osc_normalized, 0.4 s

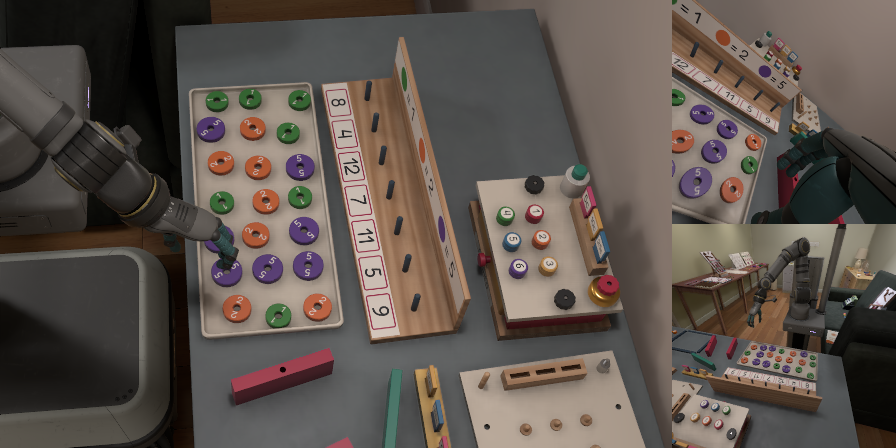R 337 -219 162, 0 1 -100, 95 -31 0, 48, tips 13 10 105, 18 70 106, 3 72 105. Base. Camera 385 -813 1226, 10 50 -86, 99 -10 6

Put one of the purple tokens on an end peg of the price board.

[0.060, 0.070, -0.195, 0.008, 0.003, -0.143, -0.28, 0.000, -0.050, 0.000, 0.000, 0.016, 0.000, 0.000, 0.000, 0.000, 0.000, 0.000, 0.000]
